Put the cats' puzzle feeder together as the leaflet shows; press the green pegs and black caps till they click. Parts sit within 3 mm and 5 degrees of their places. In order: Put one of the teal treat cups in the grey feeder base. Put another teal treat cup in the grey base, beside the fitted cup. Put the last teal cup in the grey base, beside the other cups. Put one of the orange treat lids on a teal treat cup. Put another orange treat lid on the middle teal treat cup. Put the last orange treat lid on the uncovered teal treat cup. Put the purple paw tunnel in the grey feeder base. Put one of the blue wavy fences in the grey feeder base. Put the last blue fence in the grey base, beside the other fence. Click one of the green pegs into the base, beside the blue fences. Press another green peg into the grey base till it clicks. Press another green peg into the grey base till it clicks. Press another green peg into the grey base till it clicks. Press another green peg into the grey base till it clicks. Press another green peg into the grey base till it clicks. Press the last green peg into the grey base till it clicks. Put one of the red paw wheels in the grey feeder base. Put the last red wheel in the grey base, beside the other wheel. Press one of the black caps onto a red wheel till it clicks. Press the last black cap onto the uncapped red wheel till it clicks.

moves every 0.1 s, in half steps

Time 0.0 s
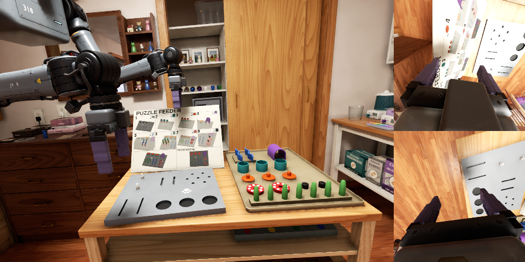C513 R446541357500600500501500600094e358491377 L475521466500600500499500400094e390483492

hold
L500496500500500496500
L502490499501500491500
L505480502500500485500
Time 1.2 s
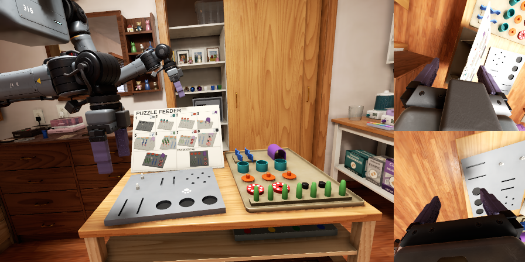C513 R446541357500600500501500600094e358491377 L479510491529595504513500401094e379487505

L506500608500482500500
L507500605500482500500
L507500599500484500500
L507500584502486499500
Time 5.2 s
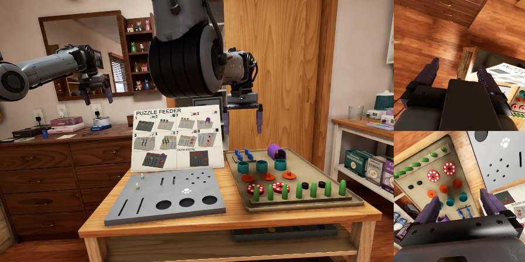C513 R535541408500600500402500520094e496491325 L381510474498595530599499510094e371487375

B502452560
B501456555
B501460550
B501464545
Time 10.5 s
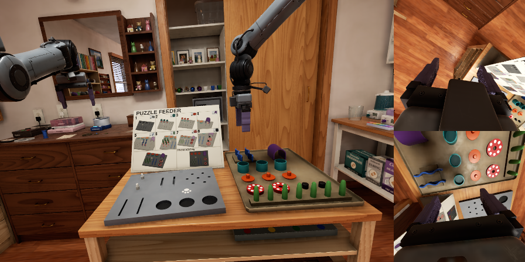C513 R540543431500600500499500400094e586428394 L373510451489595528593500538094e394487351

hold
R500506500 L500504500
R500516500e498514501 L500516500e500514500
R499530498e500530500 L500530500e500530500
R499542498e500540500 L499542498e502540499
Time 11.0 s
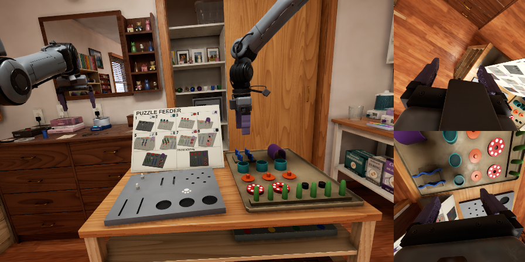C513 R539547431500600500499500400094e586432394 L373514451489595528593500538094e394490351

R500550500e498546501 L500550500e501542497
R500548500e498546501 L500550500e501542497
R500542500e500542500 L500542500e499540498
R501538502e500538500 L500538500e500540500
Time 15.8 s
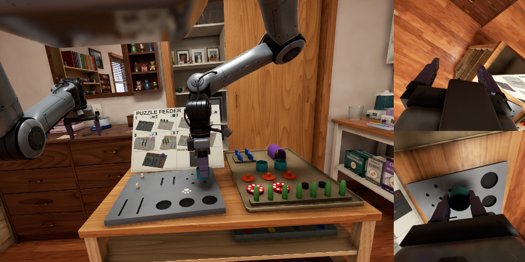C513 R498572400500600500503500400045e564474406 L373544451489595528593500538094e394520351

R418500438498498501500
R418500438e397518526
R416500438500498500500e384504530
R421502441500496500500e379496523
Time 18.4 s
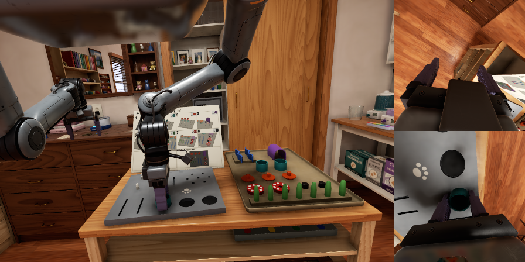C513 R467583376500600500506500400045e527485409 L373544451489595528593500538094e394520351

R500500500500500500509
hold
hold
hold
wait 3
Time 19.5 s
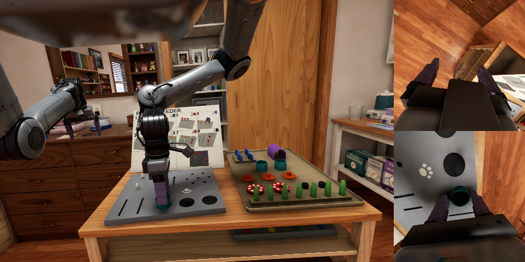C513 R468577377500600500506500400054e529481411 L373544451489595528593500538094e394520351

R562464537
R580488548500502500500
R591498551e604462497
R592500553500502500506
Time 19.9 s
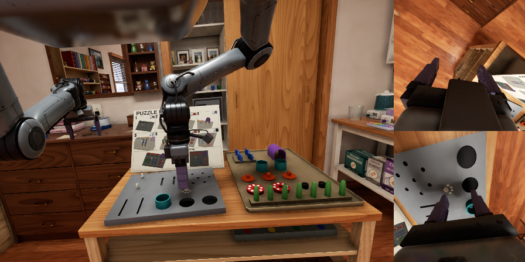C513 R485572387500600500505500400054e548473412 L373544451489595528593499538094e394520351

R590500553500502500500
R590500553500502500500
R590500553500502500500
R588500554500502500500e577464465
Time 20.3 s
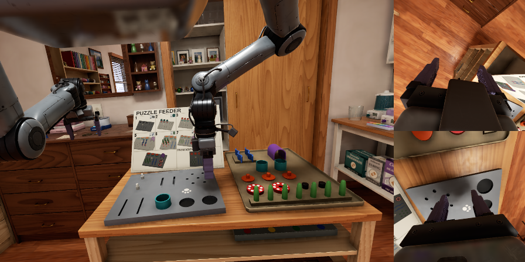C513 R505572399500600500504500400060e569466406 L373544451489595528593499538094e394520351

R590502553500502500500e571460465
R591502555500502500500
R590500553500502500500
R590500552500502500500
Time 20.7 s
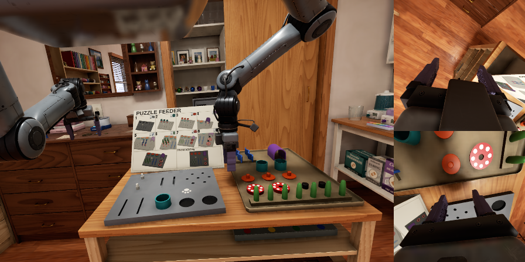C513 R525572411500600500503500400060e584458398 L373544451489595528593499538094e394520351

R590500553500502500500
R590500553500502500500
R590500553e524480478
R586500553499502498500
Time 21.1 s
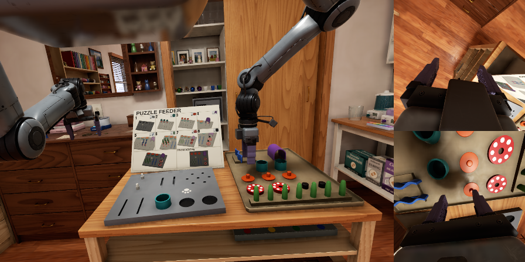C513 R545572422499600500501500400060e591454391 L373544451489595528593499538094e394520351

R578504547501504497500
R562510537
R536518520
R513524508
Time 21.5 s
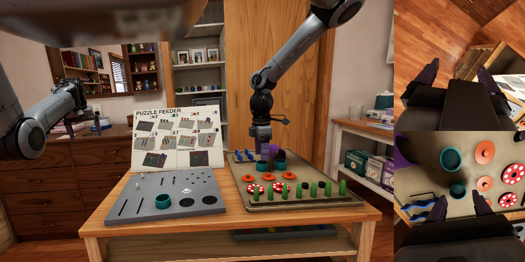C513 R558574430500600500500500400060e593454389 L373544451489595528593499538094e394520351

R503518501500500500500
hold
hold
hold
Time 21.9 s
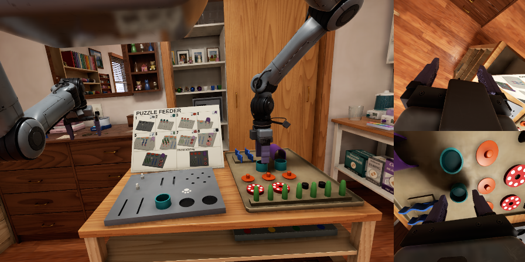C513 R559577431500600500500500400060e592455390 L373544451489595528593500538094e394520351

R498510501
R499522503
R498530501
R500532500
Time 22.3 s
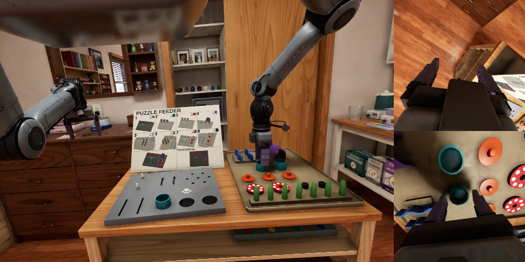C513 R558581431500600500500500400060e590457391 L373544451489595528593500538094e394520351

R500526500
R500518500
R501510502
hold
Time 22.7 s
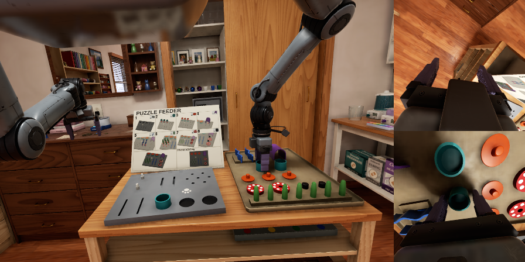C513 R558585431500600500500500400060e589460392 L373544451489595528593500538094e394520351

hold
R499498498500500500477
hold
hold
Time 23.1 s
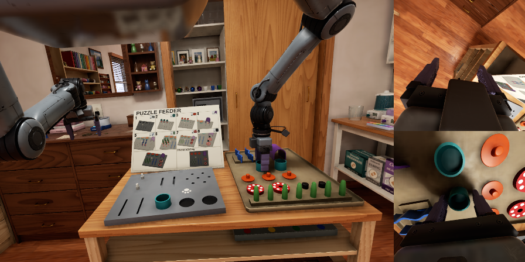C513 R558585431500600500500500400060e589460392 L373544451489595528593500538094e394520351

hold
hold
hold
hold
hold
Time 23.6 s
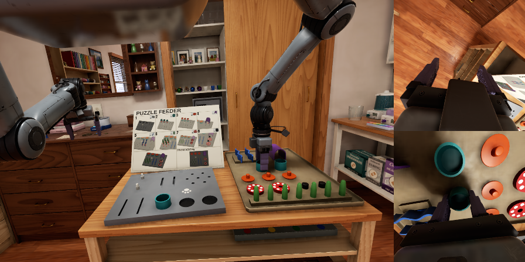C513 R558585431500600500500500400045e589460392 L373544451489595528593500538094e394520351

R500484500
R497464499e514476491
R489444493e518466490
R473436481e521466485
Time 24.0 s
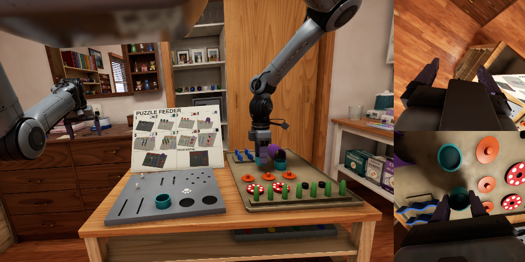C513 R556576430500600501500501400045e592455390 L373544451489595528593499538094e394520351

R448454462e510482493
R426478446498498501500e495498506
R414494439500496500500e486508515
R413500437e479514521
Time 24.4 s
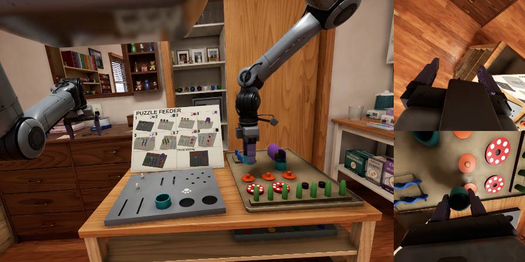C513 R540571418500600501501501400045e592453391 L373544451489595528593500538094e394520351

R413502437498498501500
R416500438498498501500
R414498439500498500500
R413500437500496500500
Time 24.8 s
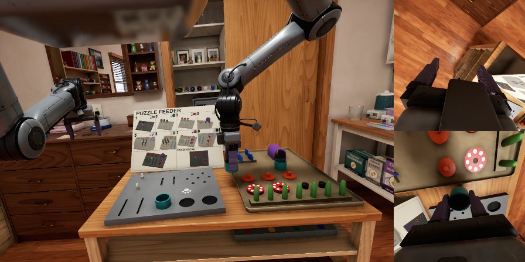C513 R521571404500600500503500400045e584459397 L373544451489595528593500538094e394520351

R413502437e440530542
R416500438e430530543
R416500438498498501500e422536539
R416500438498496501500e413538536
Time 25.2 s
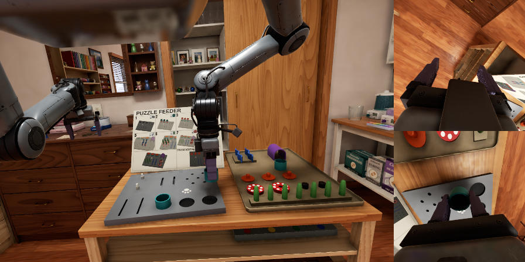C513 R502571390500600500505500400045e569466406 L373544451489596528593500538094e394520351

R414500439500496500500
R416504440
R434522451500498500500
R454540466
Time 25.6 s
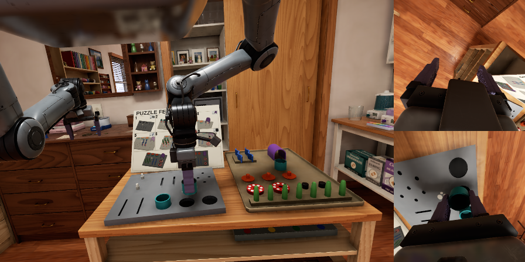C513 R486574379500600500507500400045e549476411 L373544451489595528592500538094e394520351

R478540482
R494532494
R501518502
hold
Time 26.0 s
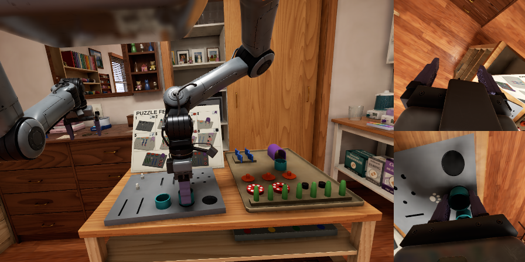C513 R484580377500600500507500400045e545481409 L373544451489595528593500538094e394520351

R500500500
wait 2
R500502500
R500504500
R500506500
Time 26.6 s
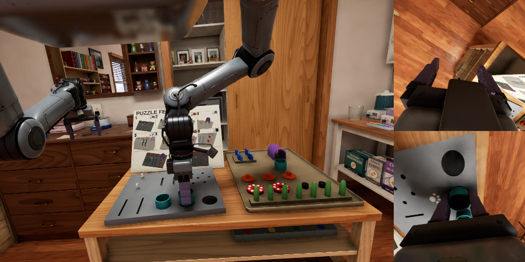C513 R484581377500600500507500400045e545481409 L373544451489595528593500538094e394520351

R500510500
R500512500
R500512500e494500502
R500510500e494500502
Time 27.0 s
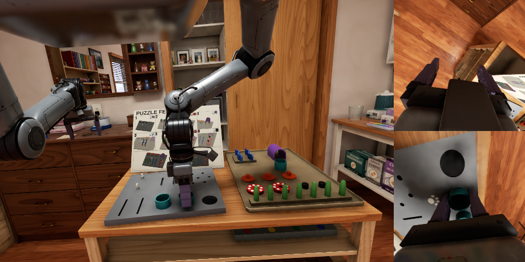C513 R484583377500600500507500400045e545482409 L373544451489596528593500538094e394520351

hold
hold
R500502500500500500510
R500502500500500500509
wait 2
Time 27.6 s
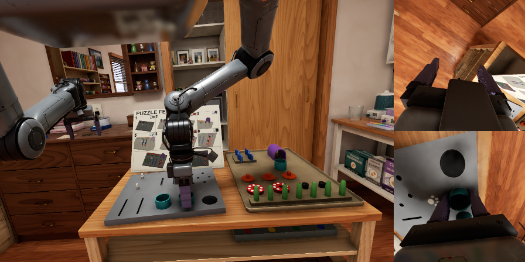C513 R484584377500600500507500400054e544482409 L373544451489595528593500538094e394520351

hold
hold
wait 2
R500484500
R503464501
